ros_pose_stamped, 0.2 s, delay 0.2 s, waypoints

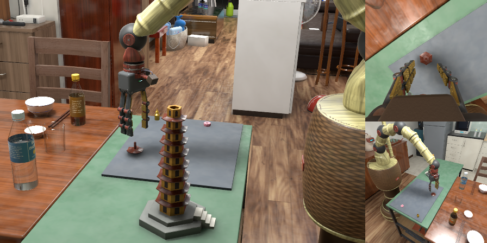R 723 1 103, -2 1 -100, -49 -87 0, 66. Base. Camera 337 1301 649, 17 -92 -37, -98 -19 2
pose: {position: {x: 0.7227, y: 0.0008, z: 0.1029}, orientation: {x: -0.968, y: 0.252, z: 0.010, w: 0.002}}
gripper: {position: 0.0659}
base: {forward: 0.0000, left: 0.0000, turn_left: 0.000}

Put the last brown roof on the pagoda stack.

pose: {position: {x: 0.7277, y: -0.0075, z: 0.0870}, orientation: {x: -0.968, y: 0.251, z: 0.005, w: 0.001}}
base: {forward: 0.0002, left: -0.0003, turn_left: 0.001}
